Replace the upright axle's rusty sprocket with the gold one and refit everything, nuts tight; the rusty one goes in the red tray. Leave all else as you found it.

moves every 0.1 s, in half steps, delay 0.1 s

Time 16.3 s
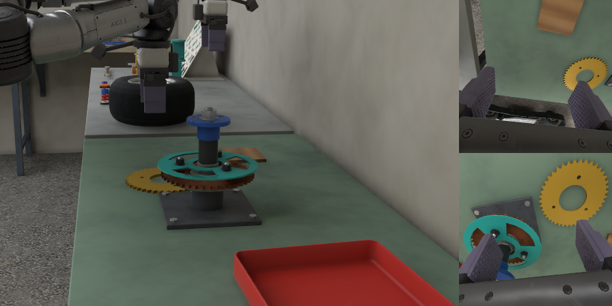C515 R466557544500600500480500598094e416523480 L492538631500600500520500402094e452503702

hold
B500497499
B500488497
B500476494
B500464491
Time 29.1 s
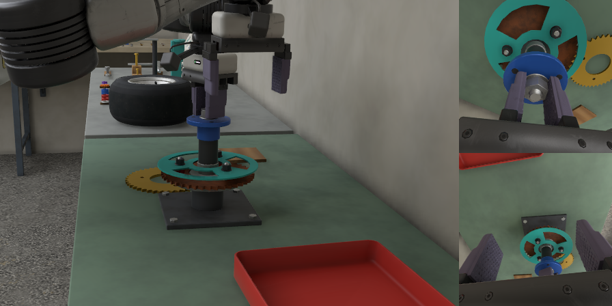C515 R509537477500600500405500470094e452513423 L494557525500600500421500561025e477515605

L500500500500390500500e500502500
L500500500500390500500
L500500500500390500500
L500500500500390500500
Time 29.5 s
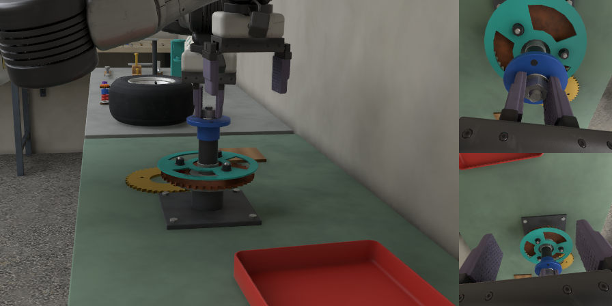C515 R509537477500600500405500470094e452513423 L494557525500600500402500482025e476516604

L500500500500390500500e500500500
L500500500500390500500
L500500500500390500500
L500500500500390500500
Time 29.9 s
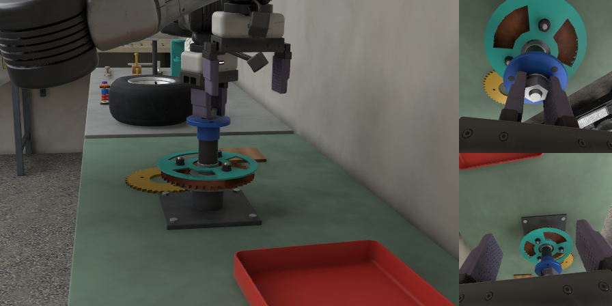C515 R509537477500600500405500470094e452513423 L494556525500600500448500415025e476517604

L500500500500390500500
L500500500500390500500
L500500500500390500500e500506496
L500500500500390500500
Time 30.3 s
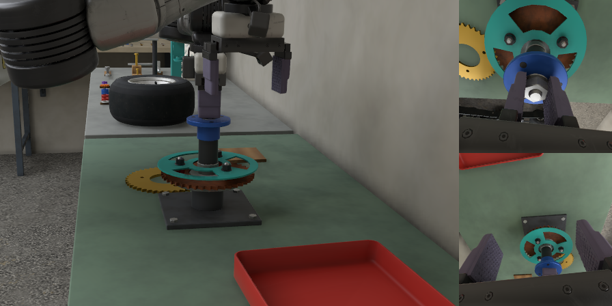C515 R509537477500600500405500470094e452513423 L494556525500600500528500404025e476520604

L500500500500390500500
L500500500500414500511
L500500500500460500500
L500500500500490500500
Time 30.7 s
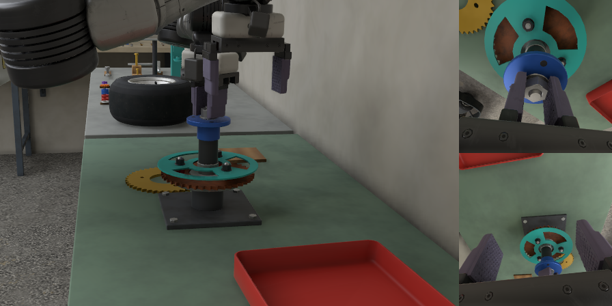C515 R509537477500600500405500470094e452513423 L494556525500600500577500436025e476522603

hold
hold
hold
hold
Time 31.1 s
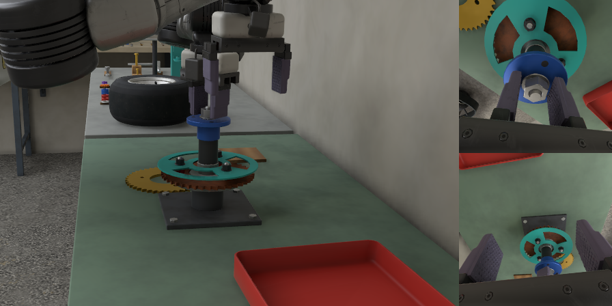C515 R509537477500600500405500470094e452513423 L494556525500600500578500437036e476522603

hold
L500500500500546500500
L500500500500594500500e502484504
L500498500500608500500
L500498500500608500500
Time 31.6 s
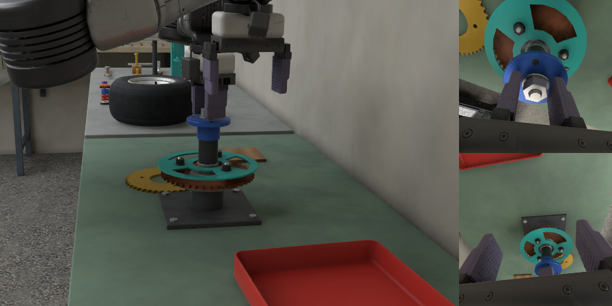C515 R509537477500600500405500470094e452513423 L494556525500600500533500406036e476519604

L500500500500610500500
L500500500500610500500
L500500500500610500500e502484502
L500500500500610500500
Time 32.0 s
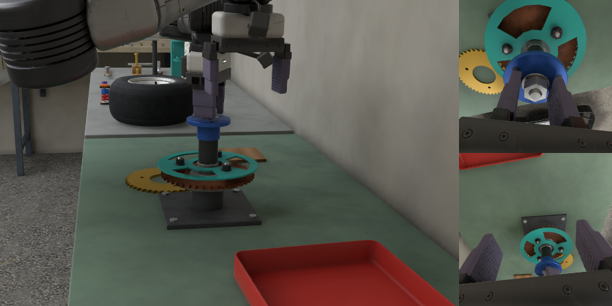C515 R509537477500600500405500470094e452513423 L494556525500600500452500412036e476517604

L500500500500610500500
L500500500500610500500
L500500500500610500500
L500500500502610500500e500488502
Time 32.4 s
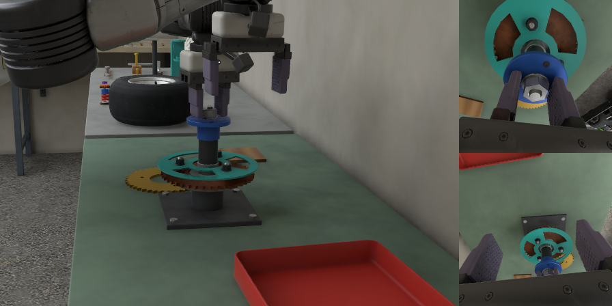C515 R509537477500600500405500470094e452513423 L494556525500600500403500478036e477516605

L500500500502610500500
L502500500500608500500
L500500500500610500500
L500500500500610500500
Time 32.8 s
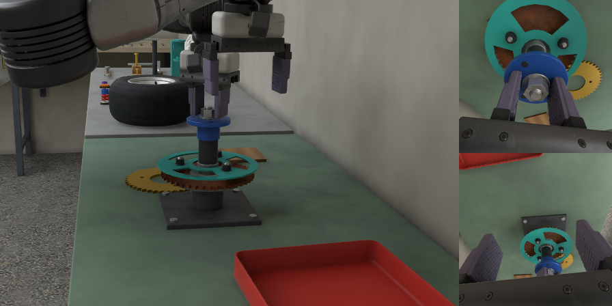C515 R509537477500600500405500470094e452513423 L494556525500600500418500557036e477514604

L500500500500610500500e500490504
L500500500500610500500
L500500500500610500500
L500500500500602500479
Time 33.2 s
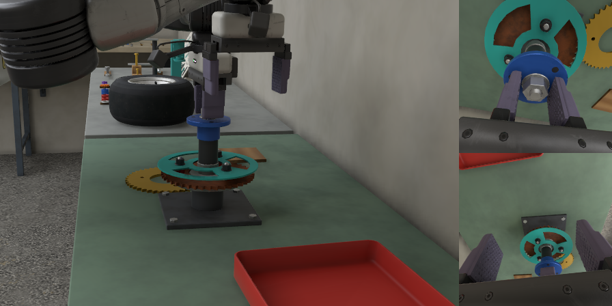C515 R509537477500600500405500470094e452513423 L494556525500600500487500599036e477513605

L500500500500564500500
L500500500500522500500
hold
hold
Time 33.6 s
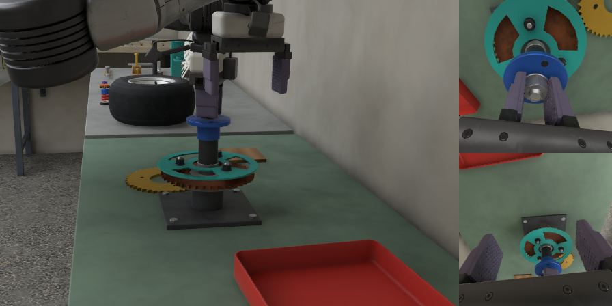C515 R509537477500600500405500470094e452513423 L494556525500600500516500599025e477513605

hold
L500500500500492500500
L500500500500454500500e500494502
L500500500500412500500
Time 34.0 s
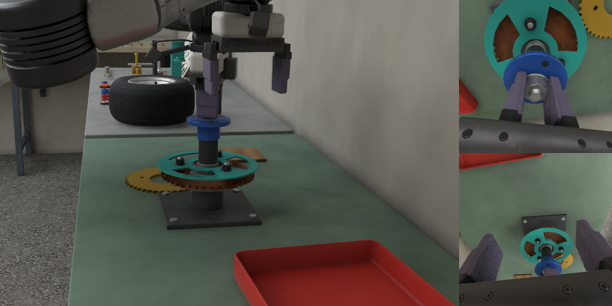C515 R509537477500600500405500470094e452513423 L494556525500600500501500600025e477513605

L500500500500392500500
L500500500500390500500
L500500500500390500500
L500500500500390500500e500500500
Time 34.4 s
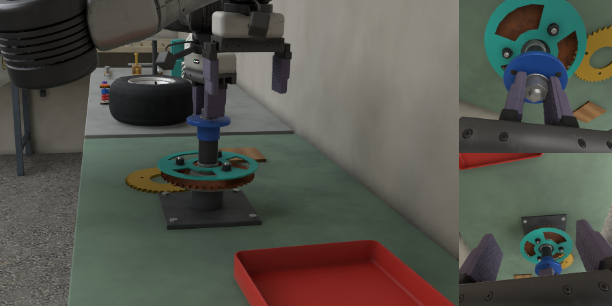C515 R509537477500600500405500470094e452513423 L494556525500600500427500569025e477514605

L500500500500390500500
L500500500500390500500
L500500500500390500500
L500500500500390500500
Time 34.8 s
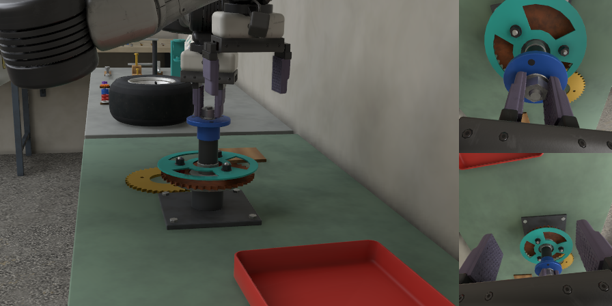C515 R509537477500600500405500470094e452513423 L494556525500600500400500492025e477515604

L500500500500390500500e500504498
L500500500500390500500
L500500500500390500500
L500500500500392500500
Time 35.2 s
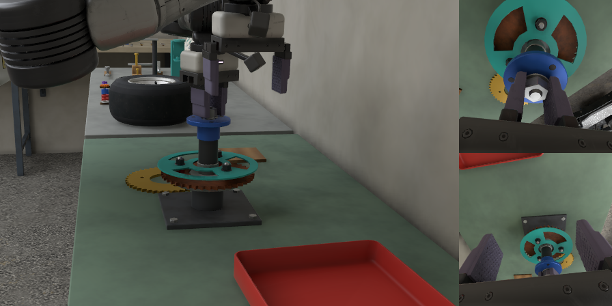C515 R509537477500600500405500470094e452513423 L494556525500600500439500420025e476517604

L500500500500390500500e500504498
L500500500500390500500
L500500500500390500500
L500500500500390500500
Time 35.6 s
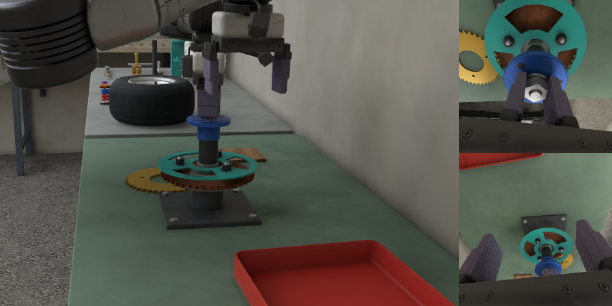C515 R509537477500600500405500470094e452513423 L494556525500600500518500402025e476519604

L500500500500390500500
L500500500500398500511e500506496
L500500500500436500500
hold
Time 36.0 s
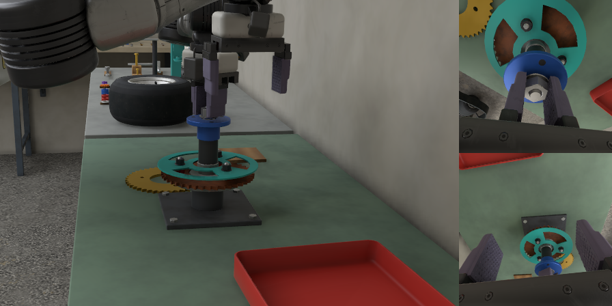C515 R509537477500600500405500470094e452513423 L494556525500600500577500436025e476521604

hold
L500500500500500500500
hold
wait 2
L500500500500546500500
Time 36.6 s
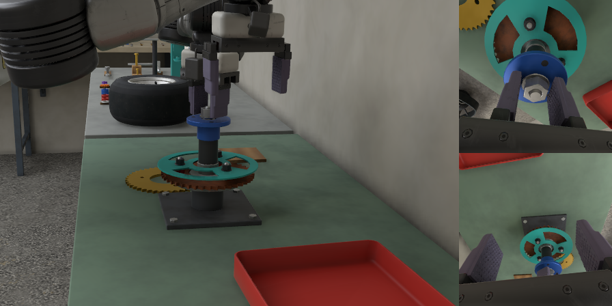C515 R509537477500600500405500470094e452513423 L494556525500600500578500437036e476521604

L500500500500594500500
L500500500500610500500
L500500500500608500500
L500500500500608500500e502484502
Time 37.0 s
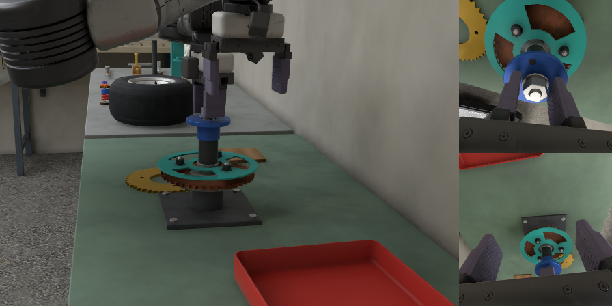C515 R509537477500600500405500470094e452513423 L494556525500600500522500403036e476519604

L500498500500610500500
L502498500500610500500
L500500500500610500500
L500500500500610500500
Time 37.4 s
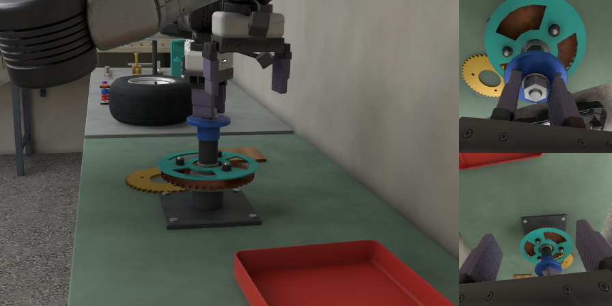C515 R509537477500600500405500470094e452513423 L494556525500600500443500418036e476517604

L500500500500610500500e502486500
L500500500500610500500
L500500500500610500500
L500500500500610500500
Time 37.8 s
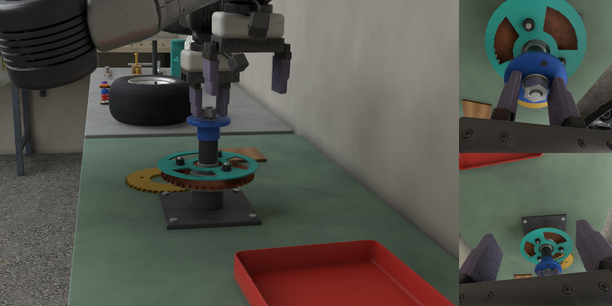C515 R509537477500600500405500470094e452513423 L494556525500600500401500488036e477515604

L500500500500610500500
L500500500500610500500e500490502
L500500500500610500500
L500500500500610500500
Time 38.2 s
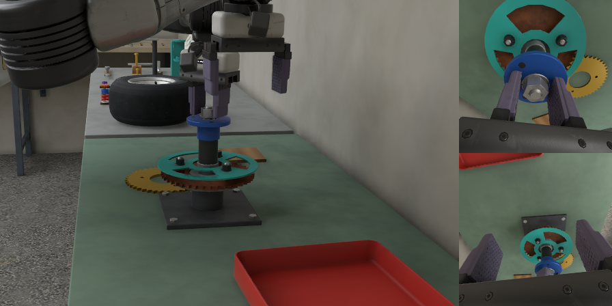C515 R509537477500600500405500470094e452513423 L494556525500600500425500566036e477513604

L500500500500610500500
L500500500500610500500
L500500500500602500479e500492502
L500500500500564500500
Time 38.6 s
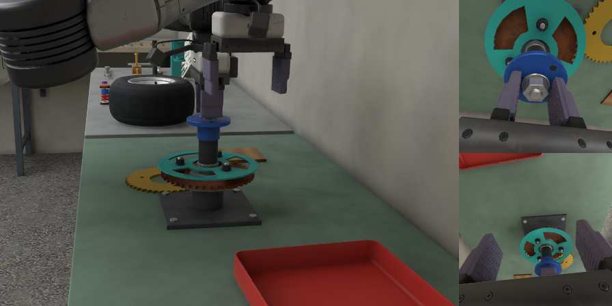C515 R509537477500600500405500470094e452513423 L494556525499600500497500600036e477513604

hold
hold
L500500500500500500500
hold
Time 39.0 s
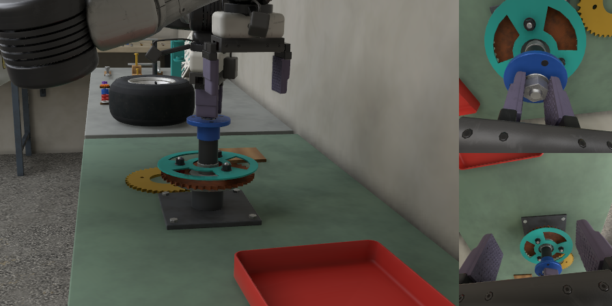C515 R509537477500600500405500470094e452513423 L494556525500600500516500599025e477512604

L500500500500492500500
L500500500500454500500
L500500500500412500500
L500500500500394498500e500502500
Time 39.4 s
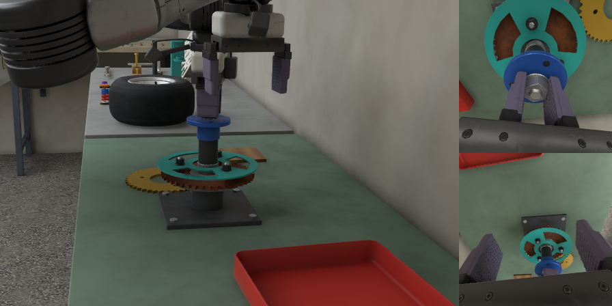C515 R509537477500600500405500470094e452513423 L494556525500600500492500600025e477513604

L500500500500390498500
L500500500500388500500
L500500500500390500500e500502500
L500500500500390498500
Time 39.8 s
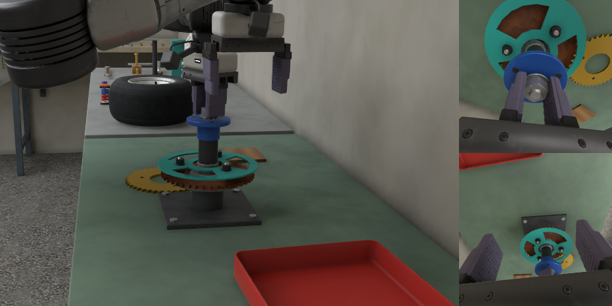C515 R509537477500600500405500470094e452513423 L494556525500600500420500561025e477514605

L500500500500390498500
L500500500500390500500
L500500500500390500500e500502500
L500500500500390498500
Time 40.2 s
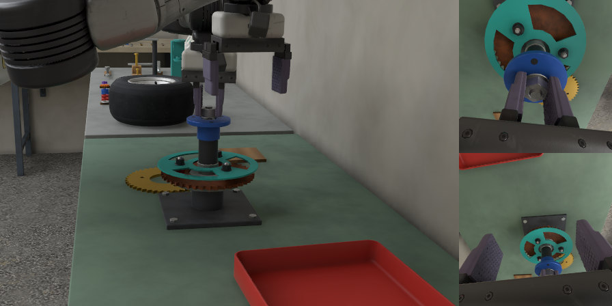C515 R509537477500600500405500470094e452513423 L494556525500600500402500481025e477515604

L500500500500390500500
L500500500500390500500
L500500500500392500500
L500500500500390500500e500504498
